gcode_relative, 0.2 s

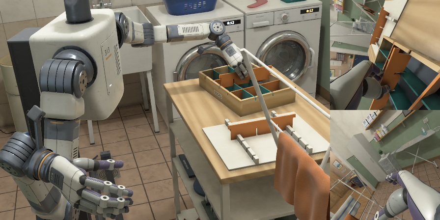R 291 -527 349, 89 36 -27, 38 -92 4, 96, tips 15 -12 123, 21 106 124, 4 106 125, -13 107 122, -28 104 102. L 495 619 93, 43 22 -87, -39 92 5, 0, tips 15 -39 124, 21 -55 125, 4 -53 125, -13 -50 122, -28 -50 109. Base. Camera 536 -1231 851, -19 88 -44, 98 17 -8

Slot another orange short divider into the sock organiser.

T2 G91 G1 X0.5 Y0.2 Z-4.5 A0.3 B-0.7 C0.0 S0.0
